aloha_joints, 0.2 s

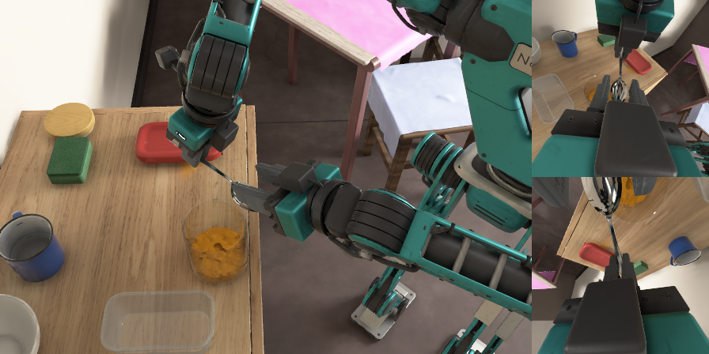R joints -42 138 35 94 107 -81 -62, 479 -358 190, 2 -32 -95, 99 10 -1, 10. L joints 80 2 -77 74 104 -38 -29, 472 -240 211, 3 -90 -42, -100 -3 1, 36. Torso joints 137. Camera 785 71 777, -46 -43 -78, -68 73 0
[1.401, 0.030, -1.348, 1.296, 1.810, -0.672, -0.505, 0.39, -0.735, 2.417, 0.607, 1.640, 1.876, -1.407, -1.086, 0.10, 0.137]

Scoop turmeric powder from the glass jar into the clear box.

[1.392, -0.008, -1.353, 1.255, 1.804, -0.660, -0.531, 0.39, -0.761, 2.433, 0.647, 1.645, 1.866, -1.445, -0.990, 0.00, 0.137]
